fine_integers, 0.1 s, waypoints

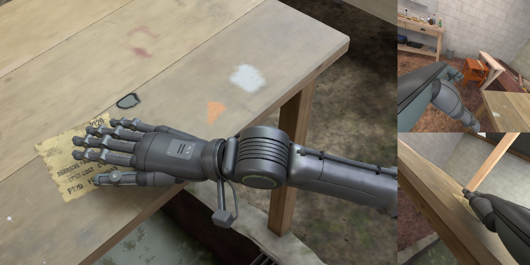R 625 -351 682, 47 -9 -88, 86 -14 48, 35, tips 66 124 89, 32 171 115, 5 182 122, -21 173 116, -47 146 101. L 708 275 936, 70 -34 -62, -46 -88 -4, 114, tips 18 13 147, 25 -124 148, 5 -124 149, -15 -125 145, -33 -123 122. Camera 418 157 1432, 12 -65 -75, -99 -14 -4
62471,-35056,68234,20777,17563,4436,3526,6646,12354,8869,3184,17079,11508,523,18242,12157,-2079,17268,11595,-4724,14574,10114,70805,27489,93565,26020,-6711,12697,11420,1790,1258,14702,2510,-12407,14843,477,-12448,14911,-1495,-12529,14465,-3344,-12295,12239

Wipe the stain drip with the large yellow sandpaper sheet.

62523,-35077,68077,20772,17543,4475,3547,6596,12287,8886,3144,17046,11568,530,18253,12145,-2083,17191,11569,-4733,14600,10202,70812,27411,93565,26012,-6713,12712,11420,1790,1258,14702,2510,-12407,14843,477,-12448,14911,-1495,-12529,14465,-3344,-12295,12239
